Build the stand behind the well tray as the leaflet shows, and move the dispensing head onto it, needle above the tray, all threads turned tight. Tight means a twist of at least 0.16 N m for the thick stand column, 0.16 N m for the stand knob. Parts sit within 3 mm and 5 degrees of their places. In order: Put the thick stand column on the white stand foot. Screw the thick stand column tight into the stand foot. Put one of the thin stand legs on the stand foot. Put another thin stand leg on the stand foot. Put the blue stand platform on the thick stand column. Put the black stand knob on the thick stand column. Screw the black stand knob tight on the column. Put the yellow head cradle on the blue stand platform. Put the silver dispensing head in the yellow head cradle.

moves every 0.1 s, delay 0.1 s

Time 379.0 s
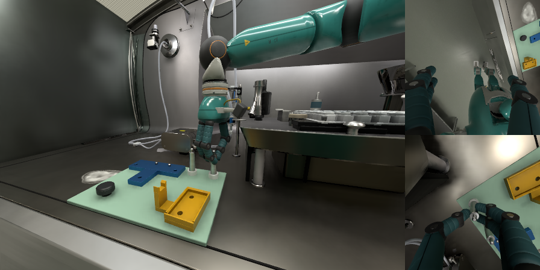C513 R510533330500600500427500431007t500488645i512513646m488511646e583459328 L419463244499600501571500571126t500575645i512426647m488426647e403440179 E455512

R499461500t500507498i500494499e502485495
R500457500t500507497i500493498m500495498e502486495
R500457500t500508496i500492497m500494497
R500456500t500509496
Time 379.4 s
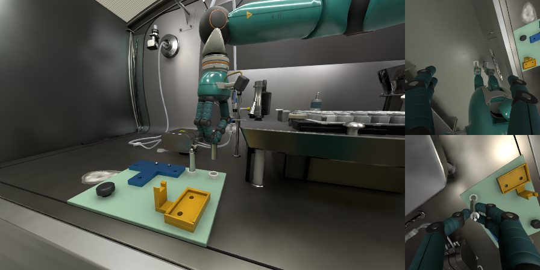C513 R510519330500600500427500431006t500489645i512512647m488511646e584454327 L419463244499600501571500571126t500575645i512426647m488426647e403440179 E455512

R502456499i500491496m500494498
R506458497
R518462493
R531466489
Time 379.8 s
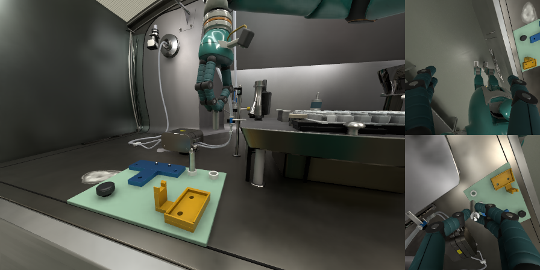C513 R512498329500600500427500431004t500489645i512512646m488510646e587449324 L419463244499600501571500571126t500575645i512426647m488426647e403440179 E455512

R545471486
R553478486
R558485494
R559489503
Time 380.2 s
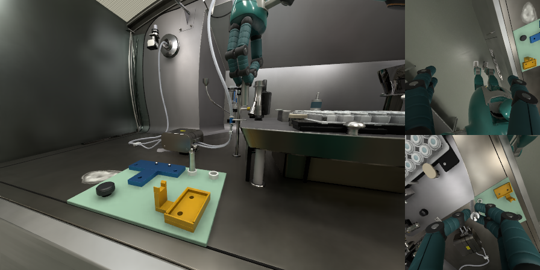C513 R532486324500600501427500431004t500489645i512512646m488510646e606449313 L419463244499600501571500571126t500575645i512426647m488426647e403440179 E455512

R559493512499500499500
R558496517
R557499522e528512472
R556501524e522509474
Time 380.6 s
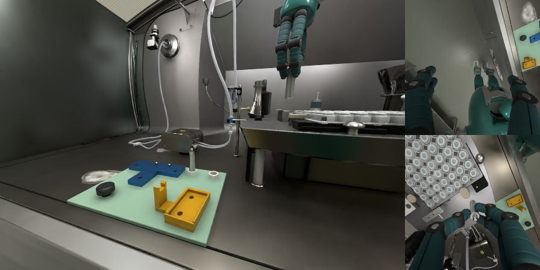C513 R557484330500600500427500432004t500489645i512512646m488510646e622454299 L419463244499600501571500571126t500575645i512426647m488426647e403440178 E455512

R555501525500500500500e518499472
R556502526e513488470
R555500526e508484474
R555500526e503489484
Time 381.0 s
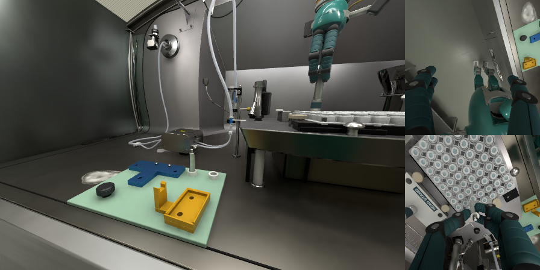C513 R581485341500600499427499432004t500489645i512512646m488510646e628451287 L419464244499600501571500571126t500575645i512426647m488426647e403440178 E455512

R555500527
R554502526e498493497
R552502525e497493501
R546503521
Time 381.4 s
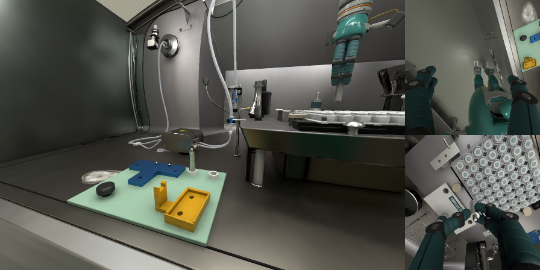C513 R605485352500600499427499432004t500489645i512512646m488510646e627448285 L419463244499600501571500571126t500575645i512426647m488426647e403440178 E455512

R533505517
R521509512
R510513506
R503515502
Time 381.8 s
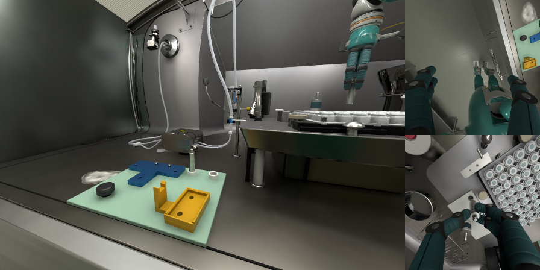C513 R618488359500600500427500431004t500489645i512512646m488510646e627448286 L419464244499600501571500571126t500575645i512426647m488426647e403440178 E455512

R500510500
hold
hold
R500500500
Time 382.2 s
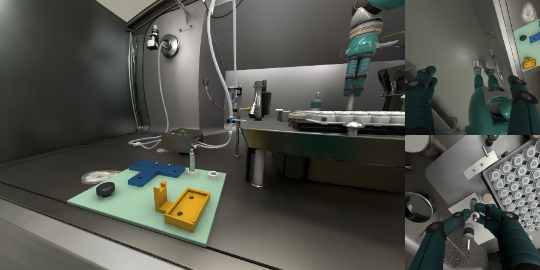C513 R619491359500600500427500431004t500489645i512512646m488510646e627448286 L419463244499600501571500571126t500575645i512426647m488426647e403440178 E455512

hold
R500500500
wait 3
R500504501498500502500
R500509501497500504500
R501510501
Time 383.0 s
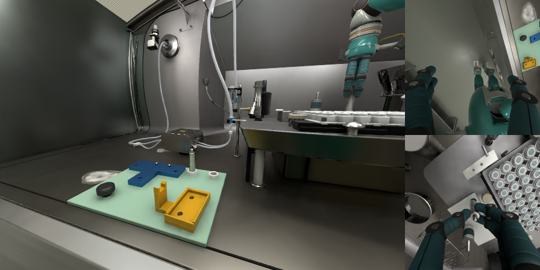C513 R618493359497600498427496431004t500489645i512512646m488510646e627448287 L419463244499600501571500571126t500575645i512426647m488426647e403440178 E455512

R500508500499500501500
R500509499
R500512499
R500509500
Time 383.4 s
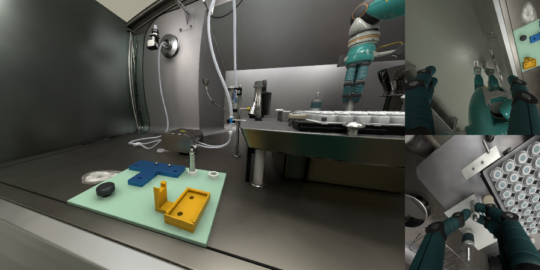C513 R619498359497600497427495432004t500489645i512512646m488510646e627449287 L419463244499600501571500571126t500575645i512426647m488426647e403440178 E455512

hold
R500500500
hold
Rt500507498i500493497m500497499
R500499500t500502499i500497499m500499500
Rt500499500i500501500m500501500
R500498500t500498500i500502500m500502500
R500495500t500497500i500503500m500503500
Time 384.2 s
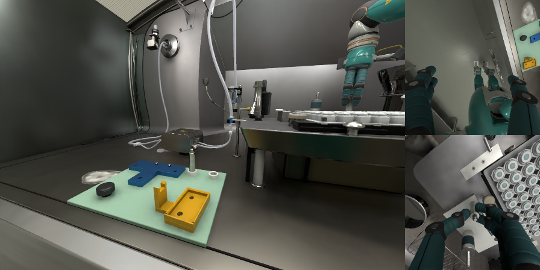C513 R618498359497600497427495432008t500487645i512514647m488511646e627449287 L419463244499600501571500571126t500575645i512426647m488426647e403440178 E455512

R500484500t500496500i500504500m500504500e499502503
R498472498500499500500t500492500i500507500m500508500
R488470490500498500500i500505500
R477475480500497500500m500506500
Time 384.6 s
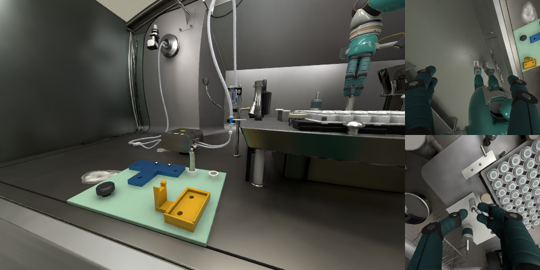C513 R616488357497600497428495430021t500480645i512519647m488518646e626448287 L419463244499600501571500571126t500575645i512426647m488426647e403440178 E455512

R463485472500495500500
R452494469500494500500e507501485
R447501470500493500500e505503492
R444504473500493500500e502502499
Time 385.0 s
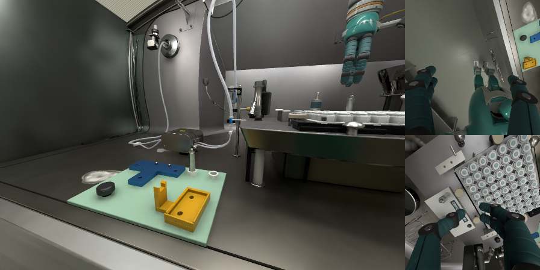C513 R598485345498600498434497425025t500478645i512520647m488521646e629448281 L419463244499600501571500571126t500575645i512426647m488426647e403440179 E455512

R443505474500493500500e498501505
R443505475500493501500e495500511
R443506475500493501500e492500517
R443505475500493501500e490500523
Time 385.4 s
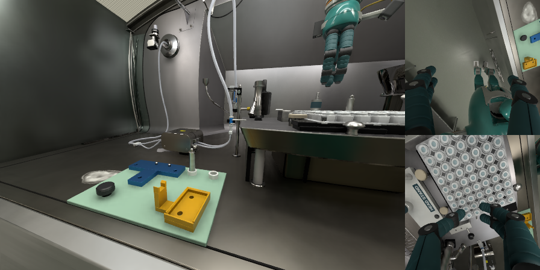C513 R574487333499600498442498418025t500478645i512520647m488521646e627448285 L419463244499600501571500571126t500575645i512426647m488426647e403440179 E455512

R442506476500493500500e484501532
R441506479500493500500
R439508484500493500500
R439509489500493501500
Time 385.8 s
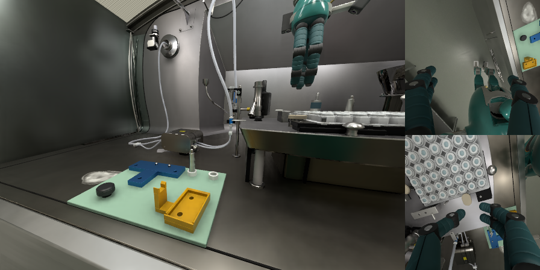C513 R548490324500600499451499413025t500478645i512520647m488521646e618449301 L419464244499600501571500571126t500575645i512426647m488426647e404440178 E455512

R439510495500493501500
R440511501500493500500
R440513509500493500500
R442514515500493500500
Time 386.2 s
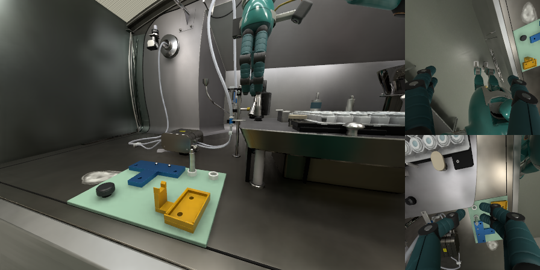C513 R526494323500600499460499409025t500478645i512520647m488521646e601452317 L419464244499600501571500571126t500575645i512426647m488426647e404440178 E455512

R444515519501493500500e446511526
R448516520501493501500
R459518516501494501500
R471521512501496501500
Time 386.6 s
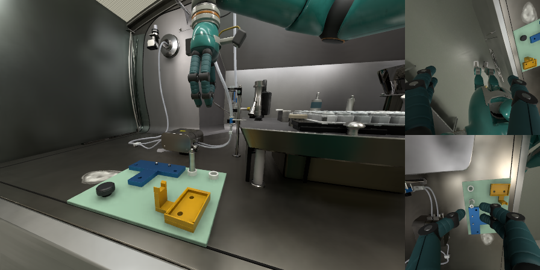C513 R500501331500600499470499405025t500478645i512520647m488521646e573459331 L419463244499600501571500571126t500575645i512426647m488426647e404440178 E455512

R483523508
R491525505
R497526502
R499526501
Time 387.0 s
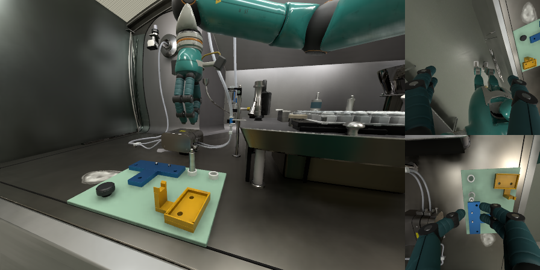C513 R495510334500600500471500404025t500478645i512520647m488521646e569462332 L419463244499600501571500571126t500575645i512426647m488426647e403440178 E455512

R500525500
R500522500
R500513500
hold
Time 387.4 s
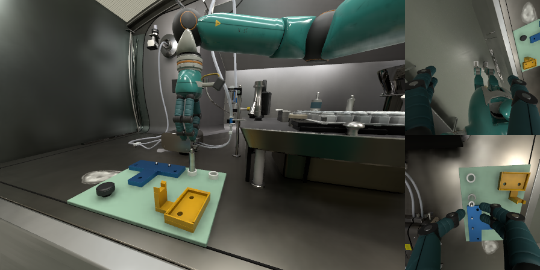C513 R495521334500600500471500404025t500478645i512520647m488521646e570467333 L419463244499600501571500571126t500575645i512426647m488426647e403440178 E455512

hold
hold
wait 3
R501510502500500499500
R501520503
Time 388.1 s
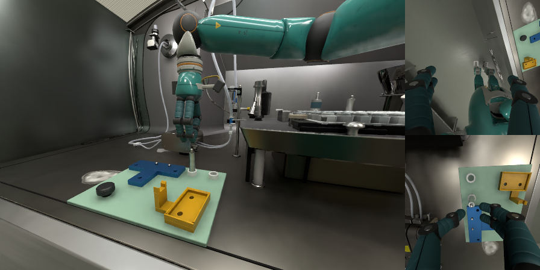C513 R495522334500600500471500404025t500478645i512520647m488521646e570468333 L419463244499600501571500571126t500575645i512426647m488426647e403440178 E455512

R500525503
R500523502
R500519501
R500513500
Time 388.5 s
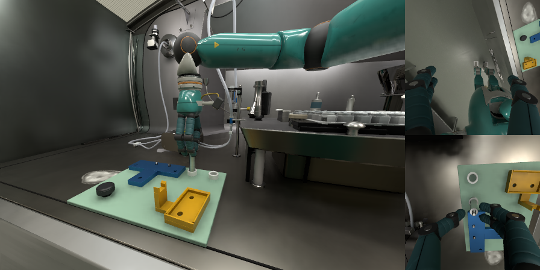C513 R495532335500600500471500404025t500478645i512520647m488521646e570472333 L419463244499600501571500571126t500575645i512426647m488426647e403440178 E455512

hold
R500502500
hold
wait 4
R500500500501500500500t500508500i500495500m500493500
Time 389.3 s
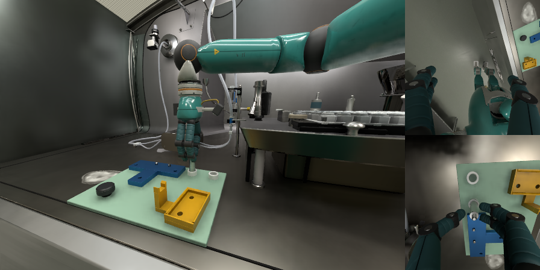C513 R495533335500600500471500404025t500478645i512520647m488521646e570472333 L419463244499600501571500571126t500575645i512426647m488426647e403440178 E455512

Rt500510500m500490500
R500501500t500504500i500495500
Rt500504500i500495500m500496500
R500501500i500495500m500497500
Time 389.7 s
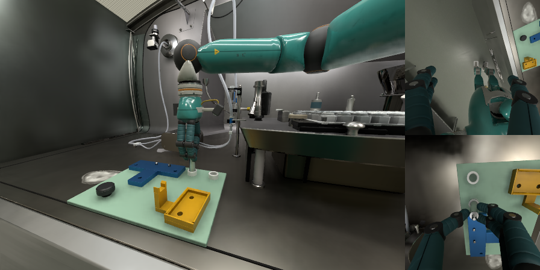C513 R495534335500600501471501404011t500486645i512515647m488512646e570472333 L419463244499600501571500571126t500575645i512426647m488426647e403440178 E455512

Ri500499500m500499500
Rt500505498i500497499m500496499
Rt500508496i500495497m500494497
Rt500508496i500494497m500493497
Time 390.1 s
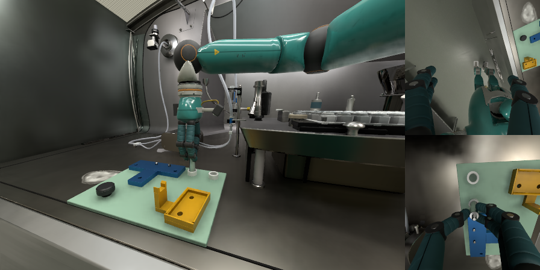C513 R495534335500600501471501404006t500488645i512513646m488511646e570472333 L419463244499600501571500571126t500575645i512426647m488426647e403440178 E455512

R500498500t500508497i500493498m500493498
R500485500i500493498
R500470500t500505498i500495498m500495498
R502460499t500506498i500495498
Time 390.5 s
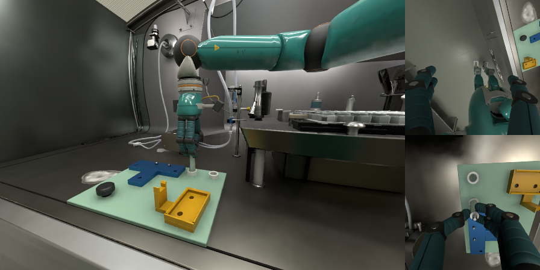C513 R495528335500600501471501404005t500489645i512512646m488510646e570470333 L419463244499600501571500571126t500575645i512426647m488426647e403440178 E455512

R505456498m500495498
R511452496t500508497i500494498m500494498
R518449493t500509496e515476493
R527449490i500493497m500493497
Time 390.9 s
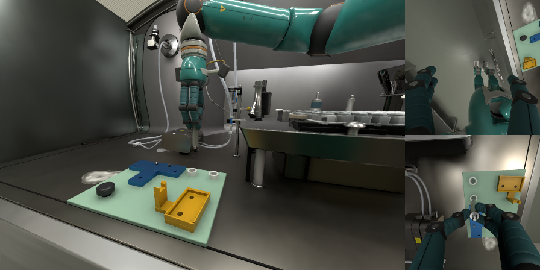C513 R500507333500600501471501404005t500489645i512512646m488510646e574461331 L419463244499600501571500571126t500575645i512426647m488426647e404440178 E455512

R535452487
R543461485
R549469484
R555477487499500500500
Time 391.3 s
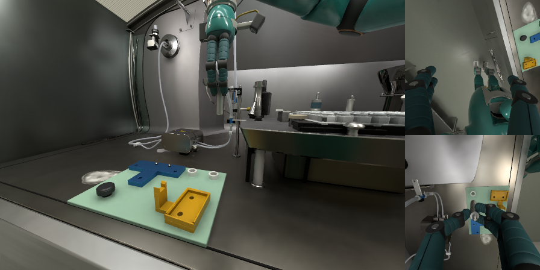C513 R518490327500600501471501404005t500489645i512512646m488510646e589453324 L419464244499600501571500571126t500575645i512426647m488426647e404440178 E455512

R558483493
R559489507
R557493520
R554497530
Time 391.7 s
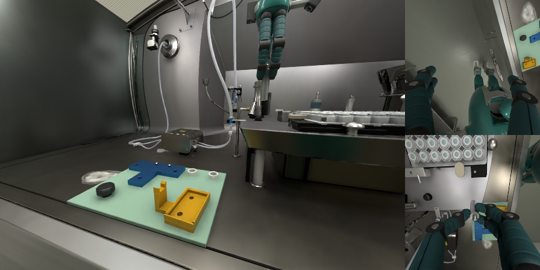C513 R542484330500600501471501404005t500489645i512512646m488510646e611450309 L419464244499600501571500571126t500575645i512426647m488426647e403440178 E455512

R550499536
R547500540e514500484
R546501542
R545501543
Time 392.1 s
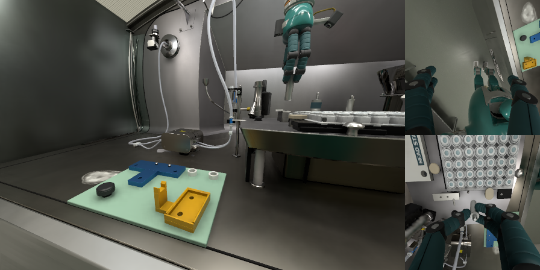C513 R561484344500600500471500404005t500489645i512512646m488510646e618449301 L419464244499600501571500571126t500575645i512426647m488426647e403440178 E455512

R544502543
R541502541
R537503537
R528506528
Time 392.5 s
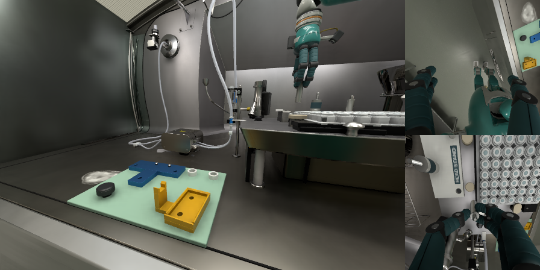C513 R582485364500600500471500404005t500489645i512512646m488510646e617449301 L419464244499600501571500571126t500575645i512426647m488426647e403440178 E455512

R517509518
R508513510
R502515504
R500511501500500500500
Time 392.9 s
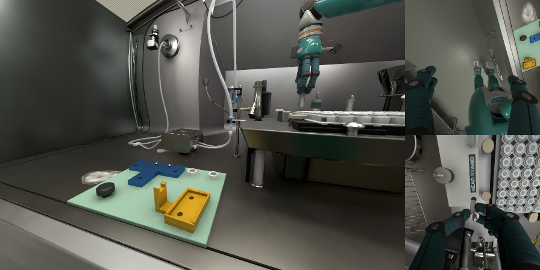C513 R587490369500600501472501404005t500489645i512512646m488510646e617449302 L419464244499600501571500571126t500575645i512426647m488426647e404440178 E455512

hold
hold
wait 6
R500504499499500500500
R500509499498500500500
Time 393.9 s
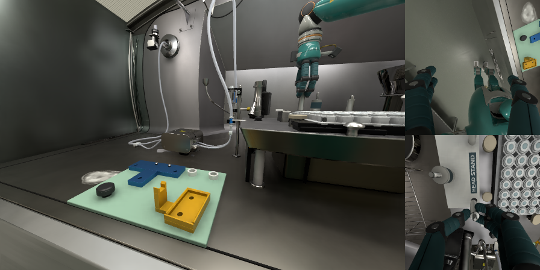C513 R586492369500600500472500404005t500489645i512512646m488510646e617449302 L419464244499600501571500571126t500575645i512426647m488426647e404440178 E455512

R500510500498500500500
R500509500
R500510500
R500511500
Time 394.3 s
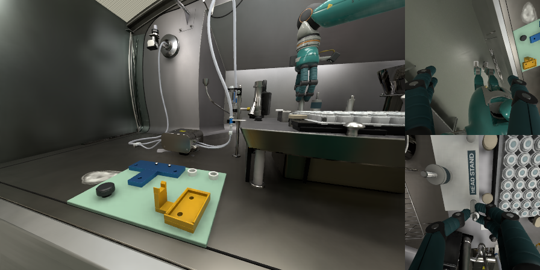C513 R586496369500600498472498404005t500489645i512512646m488510646e617449302 L419464244499600501571500571126t500575645i512426647m488426647e404440178 E455512

R500508500
hold
hold
R500500500t500504499i500497499m500496499
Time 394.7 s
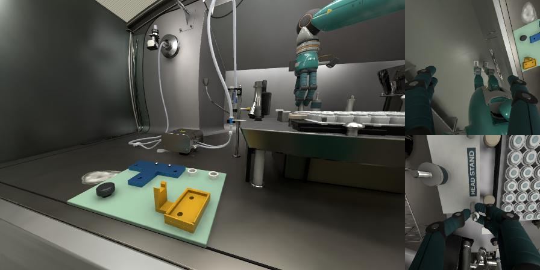C513 R586499369500600498471498404005t500489645i512512646m488510646e617449302 L419464244499600501571500571126t500575645i512426647m488426647e404440178 E455512

R500499500t500501500i500499500m500499500
R500498500t500499500i500501500m500502500
R500495500t500497500i500503500m500503500
R500483500t500496499i500504499m500504499
R498471498t500491500i500508500m500509500
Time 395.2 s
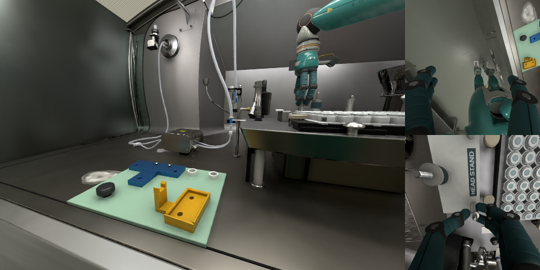C513 R586497369500600498471498404010t500486645i512515646m488512646e617449302 L419464244499600501571500571126t500575645i512426647m488426647e403440178 E455512

R487470489t500484500i500516500m500517500
R474476478t500478501i500522501m500523501e501502499
R464487466t500474500i500526500m500527500
R458496459t500473500i500528500m500528500
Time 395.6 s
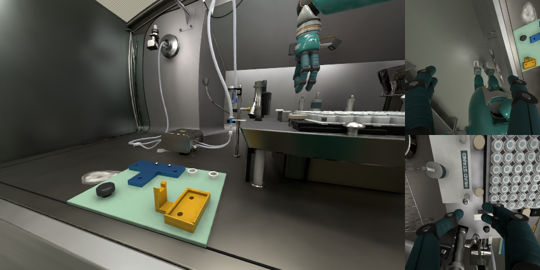C513 R579485362500600499472499404047t500467646i512533647m488531647e617449302 L419463244499600501571500571126t500575645i512426647m488426647e403440179 E455512

R457502455500500500500t500473500i500528500m500528500
R458506454t500473500i500528500m500525500
R457508453t500482500i500517499
R455508454i500508499m500511499
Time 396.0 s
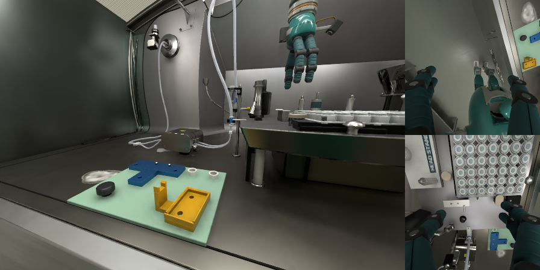C513 R561486342501600499472500404116t500433646i512568647m488565647e618448300 L419463244499600501571500571126t500575645i512426647m488426647e403440179 E455512

R452508458t500496499
R449509464
R444511472500500501500t500499500
R441512481e455509541
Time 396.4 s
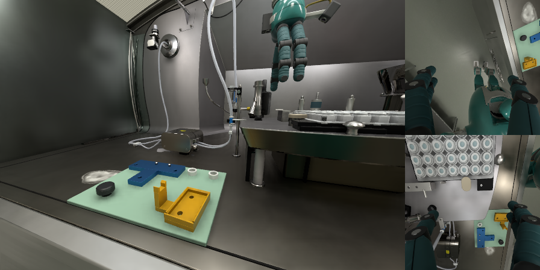C513 R540490325501600499471500404126t500427645i512572647m488572646e608450312 L419463244499600501571500571126t500575645i512426647m488426647e403440179 E455512

R439513492
R438513502
R439517509
R440519513500500500500
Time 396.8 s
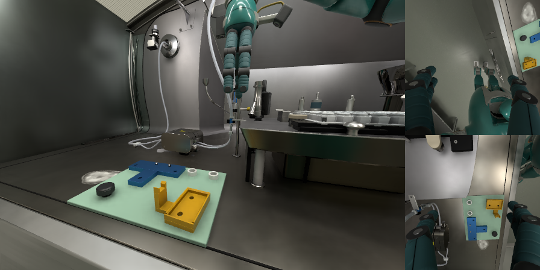C513 R514496323500600499471499404126t500427646i512572647m488573646e583455327 L419464244499600501571500571126t500575645i512426647m488426647e403440179 E455512

R443523513
R444527513501499501500
R447532513
R450536513501500501500
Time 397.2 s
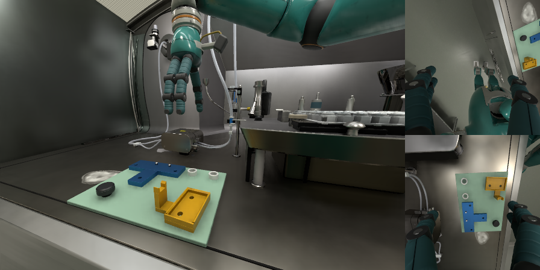C513 R489506328500600499472499404126t500427646i512572647m488573646e559463333 L419463244499600501571500571126t500575645i512426647m488426647e403440178 E455512

R454538512
R459537510
R469532508
R480526506
